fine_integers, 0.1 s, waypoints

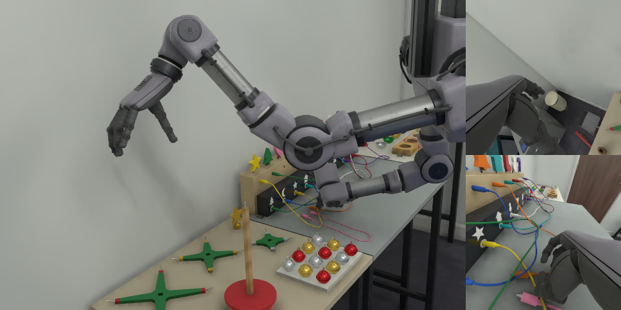R 286 -446 21, 33 -31 -89, -71 -70 -2, 6, tips 15 31 109, 22 61 109, 5 44 74, -11 40 66, -27 37 59. L 694 237 497, -6 9 -99, -86 -51 1, 96, tips 15 12 123, 26 -105 124, 5 -106 125, -16 -106 122, -40 -102 103. Base. Camera 413 1183 806, 10 -94 -34, -99 -9 -6
28626,-44567,2143,26828,-11243,6454,647,1549,3105,10864,2219,6143,10943,500,4361,7437,-1131,4023,6623,-2701,3741,5909,69369,23714,49687,-26890,15240,1458,9600,1503,1199,12309,2592,-10544,12443,500,-10620,12530,-1612,-10633,12168,-3972,-10203,10318,0,0,0

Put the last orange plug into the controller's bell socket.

28625,-44526,2087,26808,-11333,6358,682,1558,3111,10864,2209,6131,10936,500,4359,7396,-1142,4022,6633,-2656,3750,5916,69381,23731,49758,-26817,15362,1460,9600,1500,1195,12309,2592,-10541,12444,500,-10617,12530,-1612,-10633,12168,-3972,-10201,10319,39,-23,12
